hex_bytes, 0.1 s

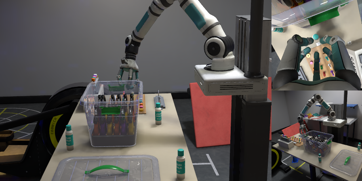R -70 545 2127, -17 90 -40, -29 34 90, 40, tips 0 -28 147, 26 -9 147, 16 22 147, -17 22 146, -27 -9 147. Base. Camera 718, -1 26 97, 100 3 0

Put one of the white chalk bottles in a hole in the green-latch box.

7FD7E98A7800800800C00800800800800800800800800800800800800800800800800800800
